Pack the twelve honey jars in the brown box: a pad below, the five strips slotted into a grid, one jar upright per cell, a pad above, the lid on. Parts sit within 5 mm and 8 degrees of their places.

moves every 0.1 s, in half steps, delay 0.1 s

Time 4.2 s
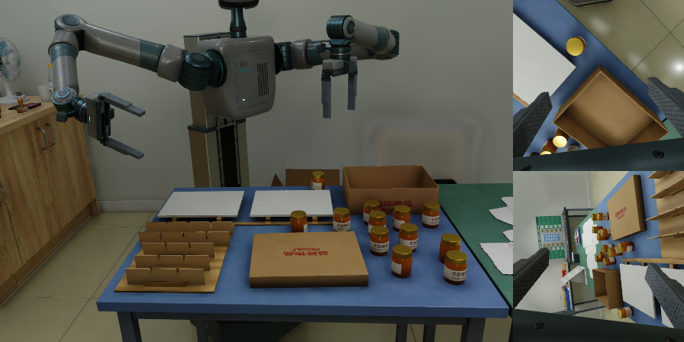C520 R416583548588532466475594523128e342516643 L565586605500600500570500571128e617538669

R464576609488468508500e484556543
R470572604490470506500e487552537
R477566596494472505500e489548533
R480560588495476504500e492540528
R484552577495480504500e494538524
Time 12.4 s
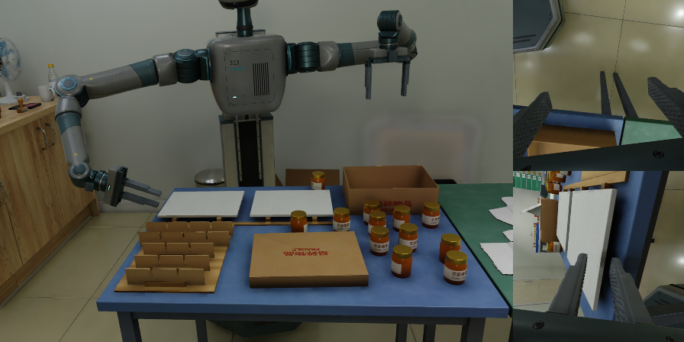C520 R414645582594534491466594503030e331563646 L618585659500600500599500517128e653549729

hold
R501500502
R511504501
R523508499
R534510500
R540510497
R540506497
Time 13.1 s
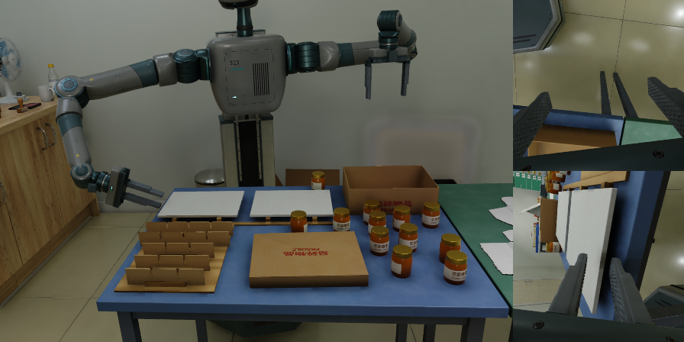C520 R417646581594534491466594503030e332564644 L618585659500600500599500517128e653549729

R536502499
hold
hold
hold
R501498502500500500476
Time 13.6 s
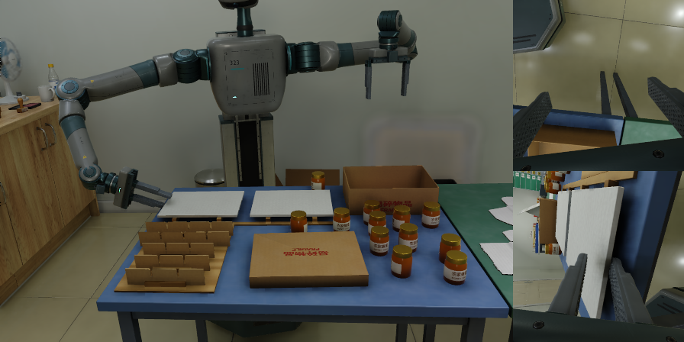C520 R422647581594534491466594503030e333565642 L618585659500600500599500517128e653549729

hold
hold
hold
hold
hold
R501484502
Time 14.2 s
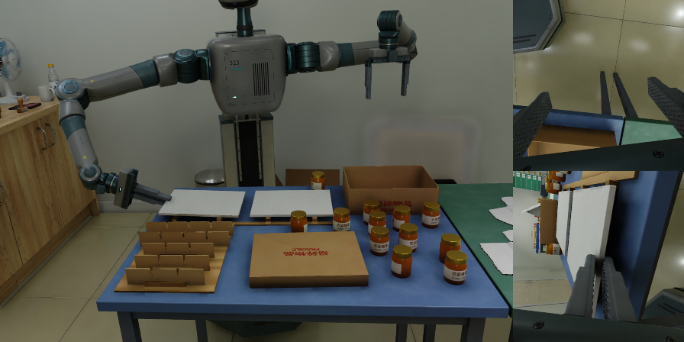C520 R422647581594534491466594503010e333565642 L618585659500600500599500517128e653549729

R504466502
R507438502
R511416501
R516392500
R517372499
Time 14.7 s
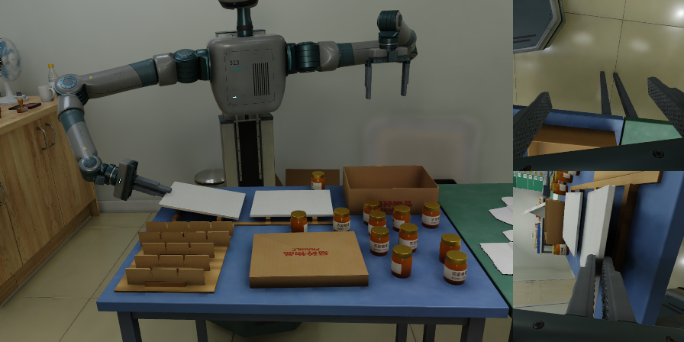C520 R424635581594534491466594503008e330560647 L618585659500600500599500517128e653549729

R516360500
R514354501
R530360501
R554374501
R588404501
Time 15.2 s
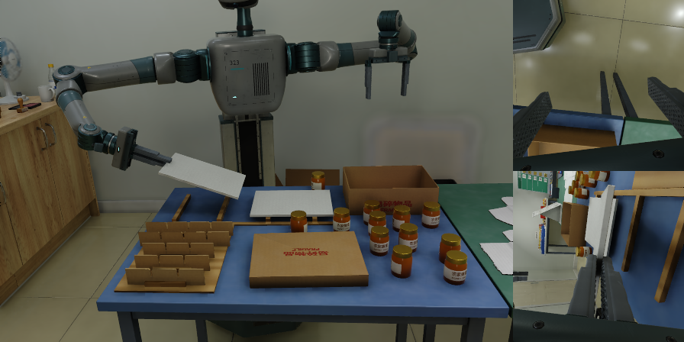C520 R429608580593535491465594503007e327554655 L618585659500600500599500517128e653549729

R615436499
R633464499e524498424
R643480499500500500500
R646490502
R646492502
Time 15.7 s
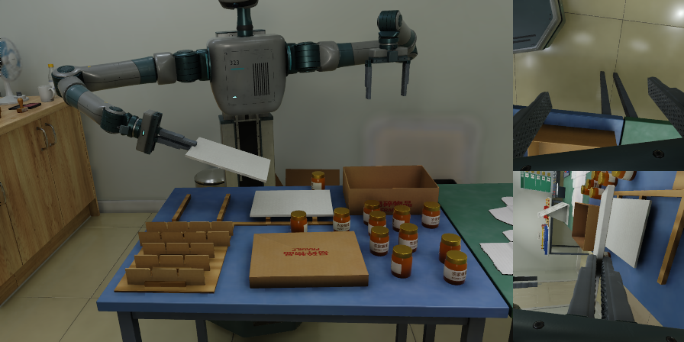C520 R454600580593535492465593503007e332553642 L618585659500600500599500517128e653549729

R646494502
R648494500
R648494500498500501500
R648496500
R645494500
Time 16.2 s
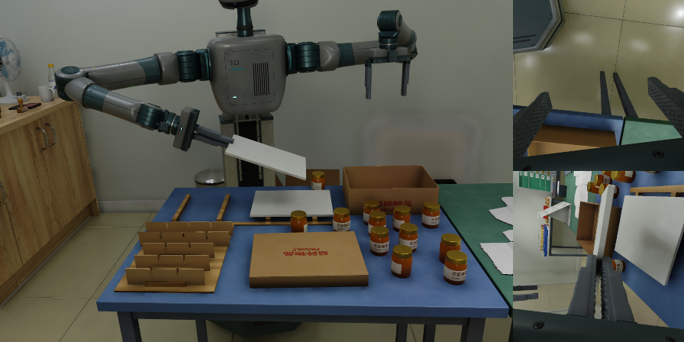C520 R483600579593536492464593503007e346550618 L618585659500600500599500517128e653549729

R646494502
R646494502
R645496500
R645496500
R645496500500500503500
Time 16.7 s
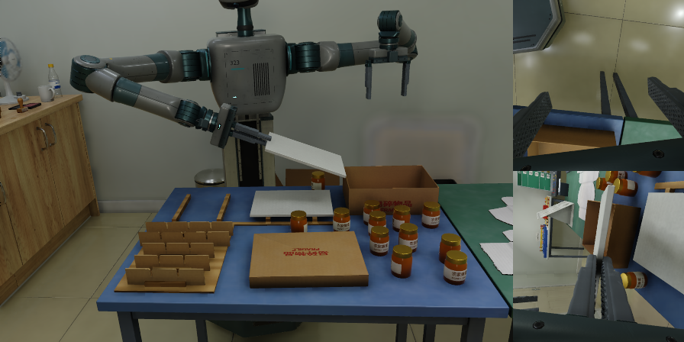C520 R513599579593536492464593503007e373540595 L618585659500600500599500517128e653549729

R645496500
R645494500
R645494500
R643494499
R643494499
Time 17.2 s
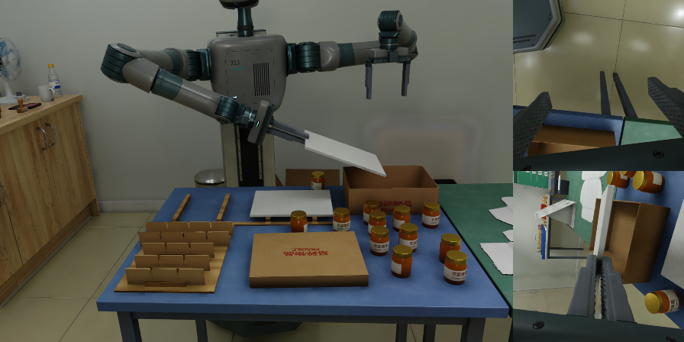C520 R542599579592538492462593503007e405533582 L618585659500600500599500517128e653549729

R642496500
R640502501498502501500
R630512502
R601522501
R564528501500500500500
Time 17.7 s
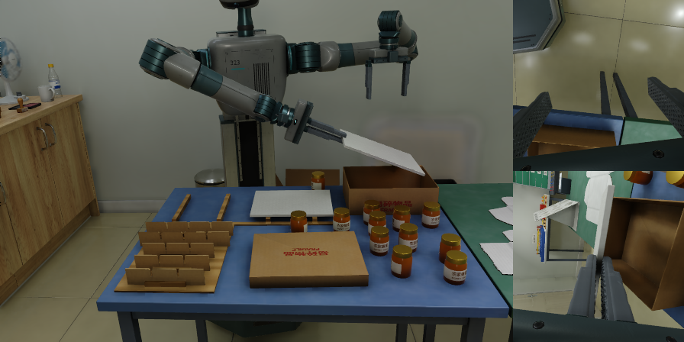C520 R569600578592539492462592503007e433532579 L618585659500600500599500517128e653549729

R528524499
hold
hold
hold
hold
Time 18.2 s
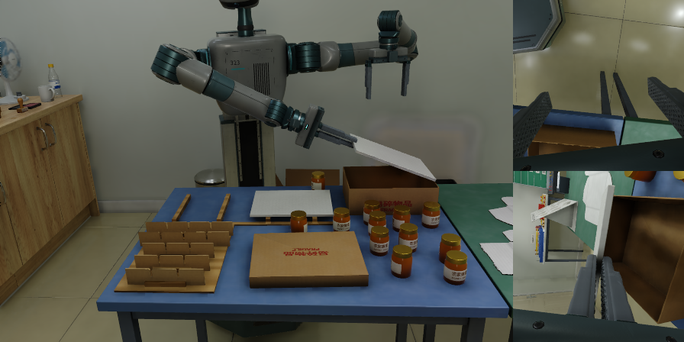C520 R573603578592538492462592503007e437536579 L618585659500600500599500517128e653549729

R498510501
R498524501
R497548503e510542497
R500570503500500500500e509566495
R500586503e509582495
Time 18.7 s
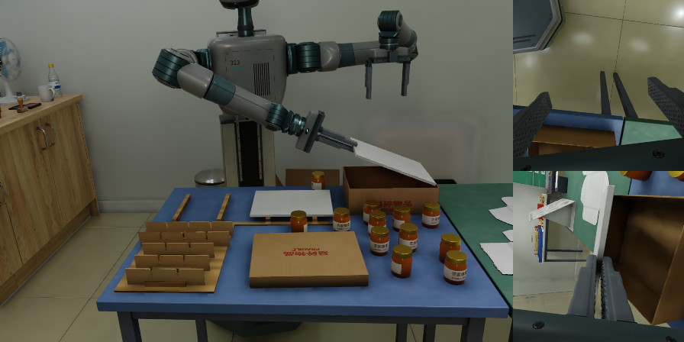C520 R573610578592538492462592503007e438541578 L618585659500600500599500517128e653549729

R501590504
R501582504
R503566503
R504550502500500500500
R503536503
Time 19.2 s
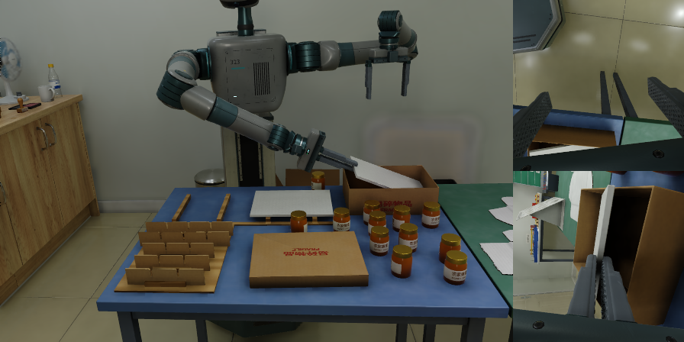C520 R574625578592539492461592503007e439556578 L618585659500600500599500517128e653548730

R501522502
hold
R498502501500500500500
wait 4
R497498500
R496498498
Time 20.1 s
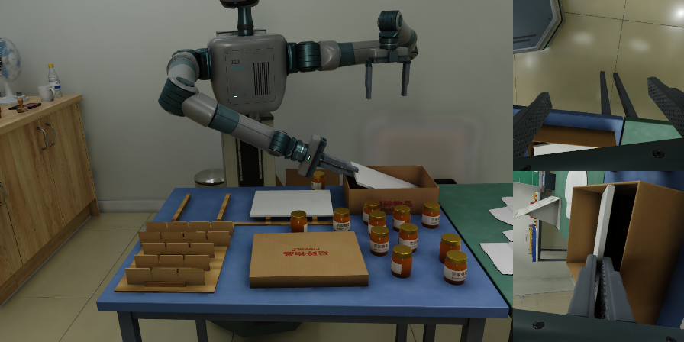C520 R575628579592539492461592503007e439559579 L618585659500600500599500517128e653548730

hold
hold
hold
hold
R500496503500500506505
R500496503500500513510
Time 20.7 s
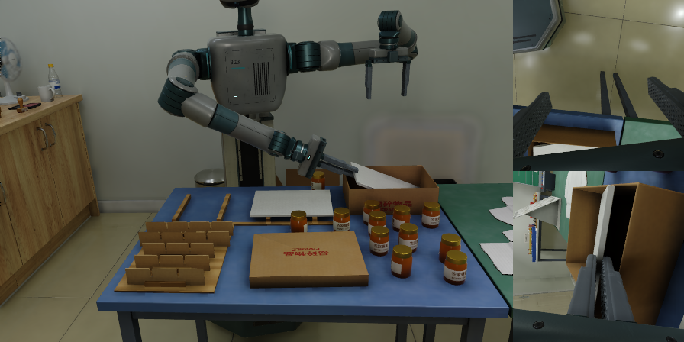C520 R574628578592539492461592503011e439559579 L618585659500600500599500517128e653548730

R503494503502500527500
R503494503503500537505
R501494502503500547500
R497498500504500551503
R494494500504500554500
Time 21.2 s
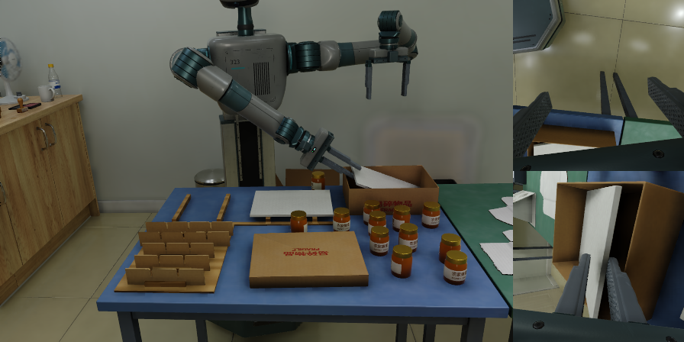C520 R575628579580560494440580505025e457532582 L618585659500600500599500517128e653548730

R492490499504500554500
R484478500503502553500
R474462501504502551500
R457432499507504549500e577386600
R439408497514508544500e531400576
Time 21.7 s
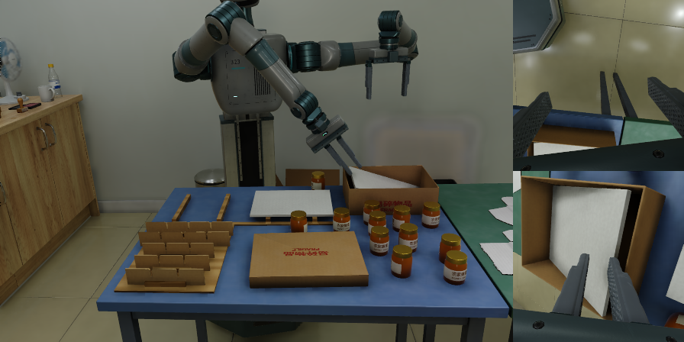C520 R572623579554584496416554508025e480505601 L618585659500600500599500517128e653548729

R423412490521516534500e480430532
R411430482531524524500e440462491
R402456471534530515500e417492461
R397472462534534513500e405510447
R389484456532538512500e397520444
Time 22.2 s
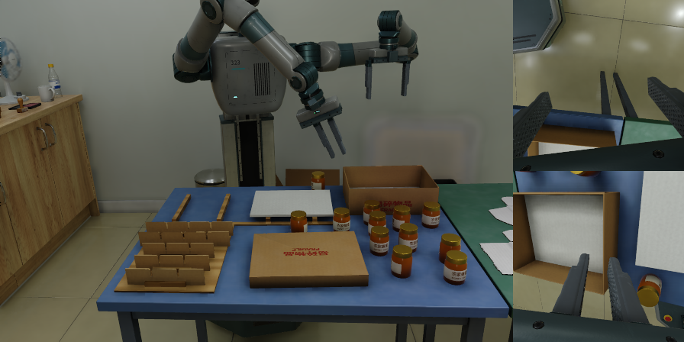C520 R556611574539592506411536529025e470496601 L618585659500600500599500517128e653549729

R383488452530542514500e392526445
R375494446526544515500e391530449
R370498440523544515496e390532454
R365504434519544516500e391534459
R361506432516546518500e394536465
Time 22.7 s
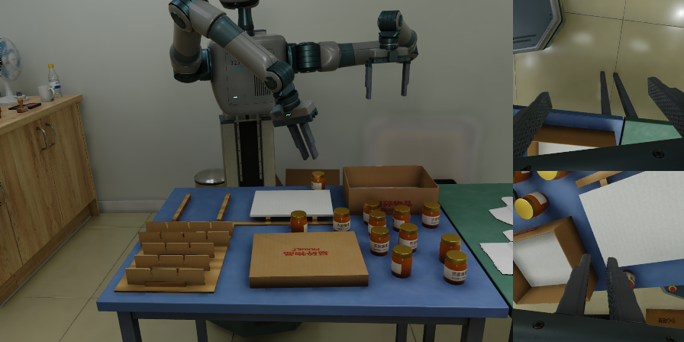C520 R532609563533594512422520559021e447500591 L618585659500600500599500517128e653549729

R359510434513548518500e395538469
R358512435510548521500e397540475
R357514438508548519500e398544479
R356516439507548520500e399546483
R353516442504548520500e399550486
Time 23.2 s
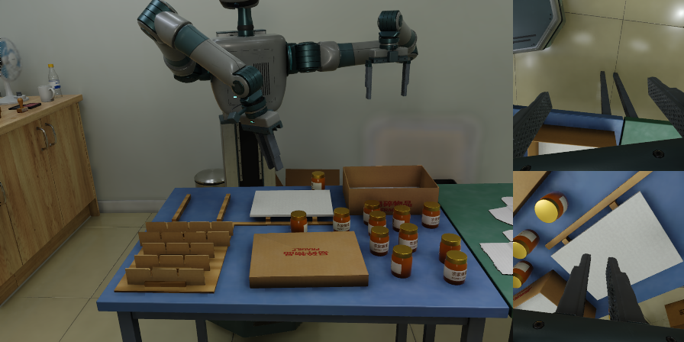C520 R504612550524597510444506583021e425507587 L618585659500600500599500517128e653549729

R353518444503548521500e400552491
R352518447501548520500e401554495
R352520453500548521500e404558498
R352518456500548521500e406558504
R350520460498548520500e420542508
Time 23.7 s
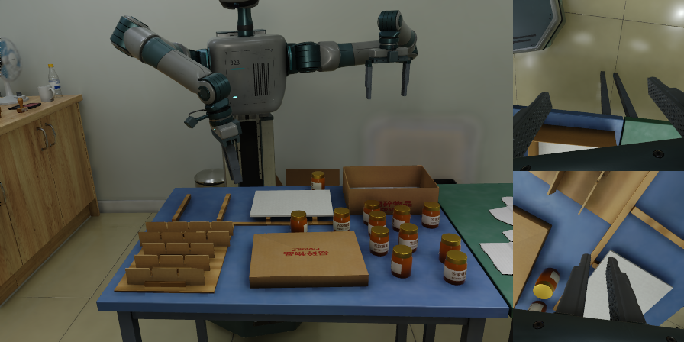C520 R476616539513599505474499596021e405518586 L618585659500600500599500517128e653549730

R351526461498548520500e428538511
R357536465496548520500e437534512
R376562472496540517500e453548503
R402584478496532514500
R436586486498520510500
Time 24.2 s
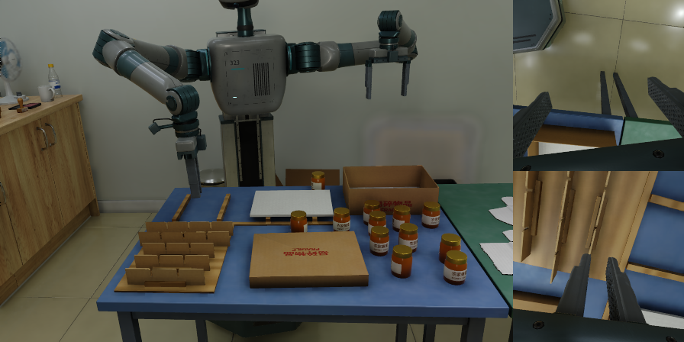C520 R449625532502600501504499600021e392526588 L618585659500600500599500517128e653549730

R465574493e498546491
R486544499e499536493
hold
R498506501
hold
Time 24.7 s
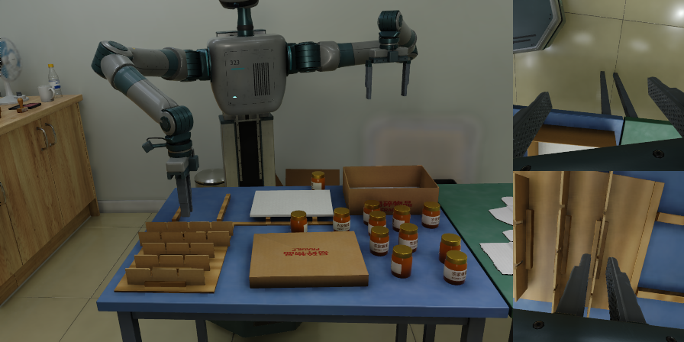C520 R445635531500600500508500600021e391532587 L618585659500600500599500517128e653549730

hold
hold
R498508501
R498520501
R497540503
R498554501
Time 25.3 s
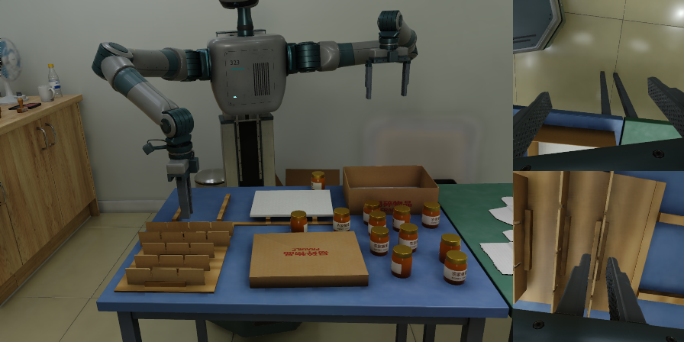C520 R445638531499600500508500600021e392534586 L618585659500600500599500517128e653549730

R498556501
R498546501
R498528501
hold
hold
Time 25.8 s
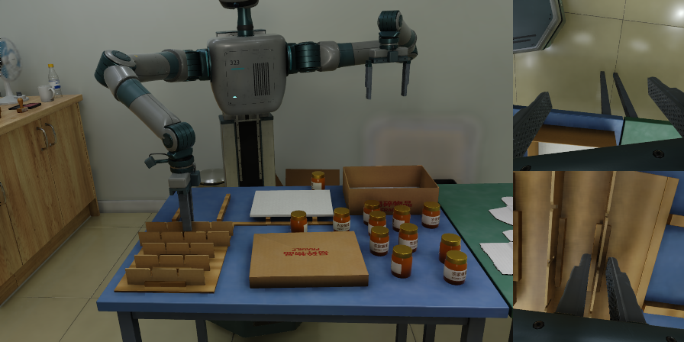C520 R445646531500600500508500600021e393539585 L618585659500600500599500517128e653549730

R497500503499500498479
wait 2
R498498501
hold
R498498501500500500500
hold
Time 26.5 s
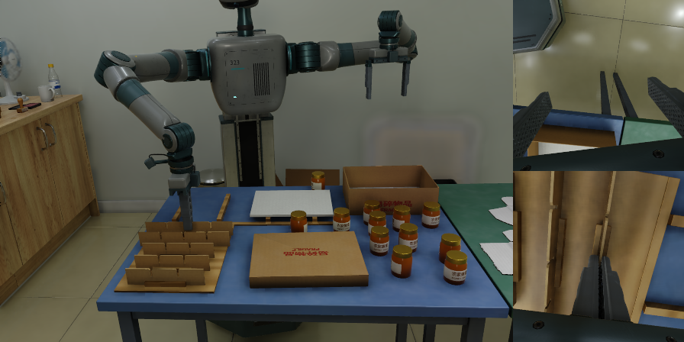C520 R445646531500600500508500600002e393539585 L618585659500600500599500517128e653549730

hold
R498486501
R498470501
R498440501
R498412501
R498390501
R497378503
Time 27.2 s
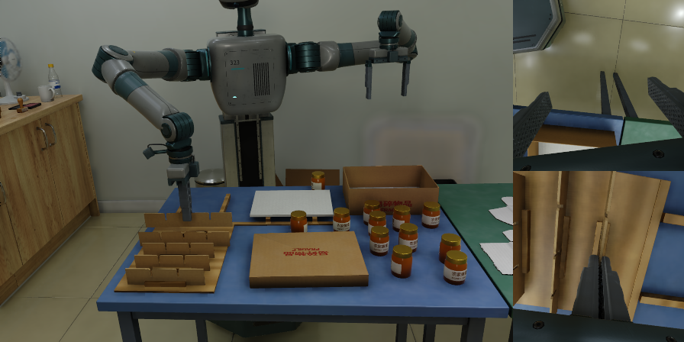C520 R445635531500600500508500600002e391532587 L618585659500600500599500517128e653549730

R498376504
R500382503e499436517
R498404501e503448513
R498430501e505464509
R497460503
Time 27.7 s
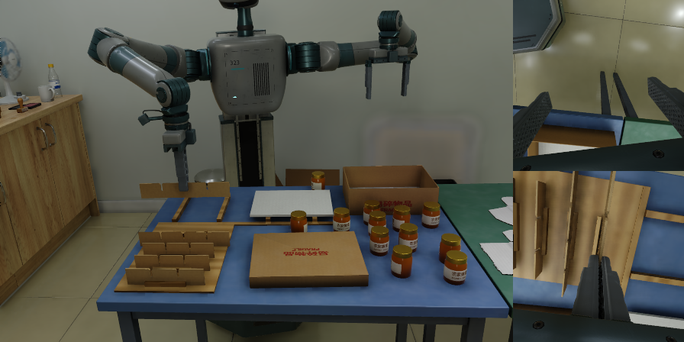C520 R445614531500600500508500600002e389521590 L618585659500600500599500517128e653549730

R498480501
hold
hold
hold
B503501504
B512504517
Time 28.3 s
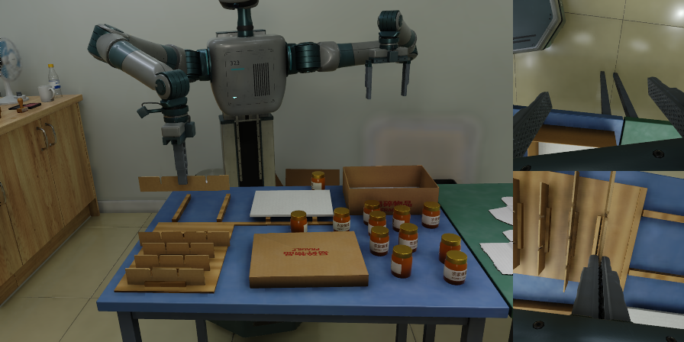C520 R446611530500600500508500600002e390520590 L618585659500600500598500517128e653549730

B525509536
R503502497 B537514552
B543518561
B545519564
B541517559
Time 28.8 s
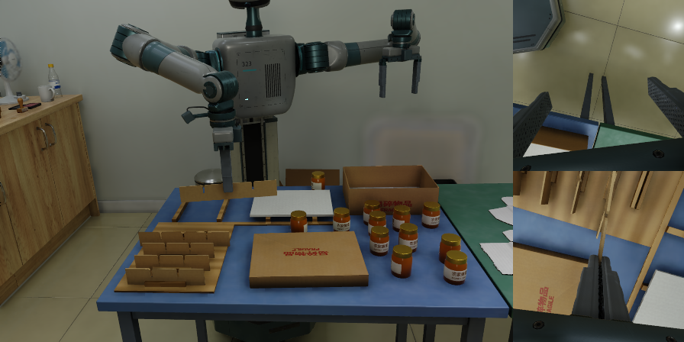C520 R490612509500600501490499599002e424520558 L636586666500600501594500535128e658549742

B533513548
B520508531
L491494505499500498500
L491494502
hold
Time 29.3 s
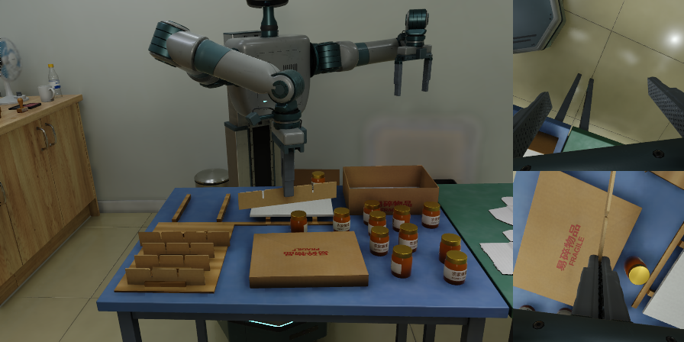C520 R514611503499600500480500598002e443519545 L645585673500600500590500544128e659549751

hold
hold
hold
hold
hold
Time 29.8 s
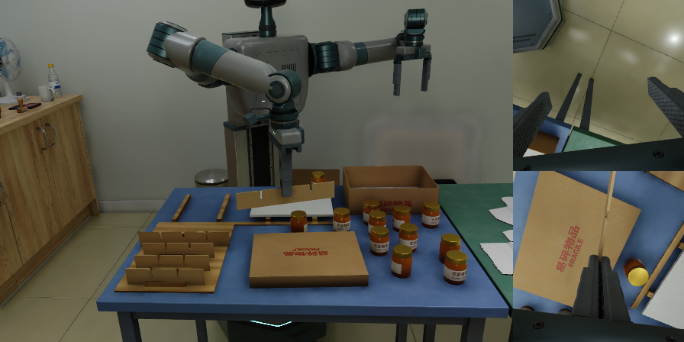C520 R515611502500600500480500598002e444520545 L645585673500600500590500544128e659549751

hold
hold
hold
R506500508500492500500
R516500515500484500500
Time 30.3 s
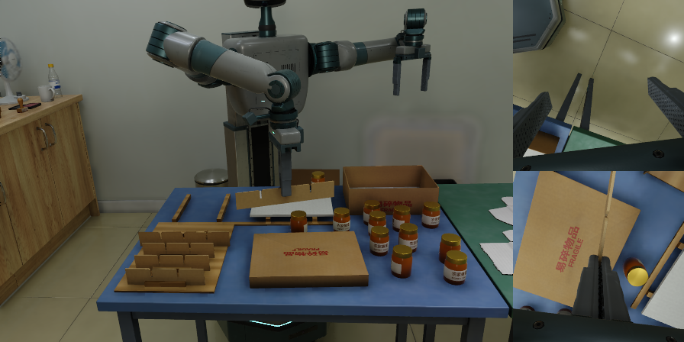C520 R514611503500600500480500598002e444520545 L645585673500600500590500544128e659549751

R528500526500472500500
R537500531500464500500
R545502538500458500500
R551502541500454500500
R553504544500450500500
